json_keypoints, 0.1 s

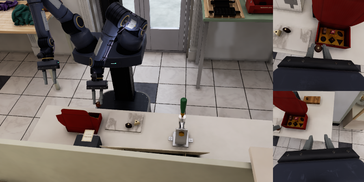R 437 -243 942, 63 14 -77, 21 -98 -1, 40. L 488 35 857, 64 6 -76, 9 -100 -1, 28. Base. Camera 1373 471 1835, -70 -17 -69, -16 98 -7
{"right": {"points": [362.1, -259.9, 1033.7, 431.1, -214.2, 941.8, 443.4, -272.5, 941.4]}, "left": {"points": [410.8, 27.3, 948.8, 489.9, 11.2, 856.9, 485.6, 58.5, 857.2]}, "base": [0.0, 0.0, 0.000]}

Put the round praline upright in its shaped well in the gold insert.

{"right": {"points": [362.1, -259.5, 1033.6, 431.1, -214.0, 941.7, 443.4, -272.2, 941.4]}, "left": {"points": [416.6, 7.8, 947.0, 495.5, -8.1, 855.3, 492.1, 35.7, 855.3]}, "base": [-0.1, -0.1, 0.000]}
